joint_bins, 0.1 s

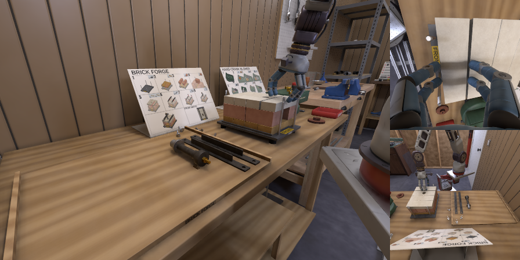R joints 78 24 119 19 30 -64, 404 -482 985, 19 -10 -98, 84 -49 22, 54, tips 18 -36 146, 18 34 146, -18 34 146, -18 -36 146. Torso joints 457. Base. Camera 501 288 1096, 30 -89 -34, -95 -32 -1

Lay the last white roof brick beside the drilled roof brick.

126 122 128 123 133 130 117 128 126 128 128 131 128 128 131 128 128 126 128 128 128 128 128
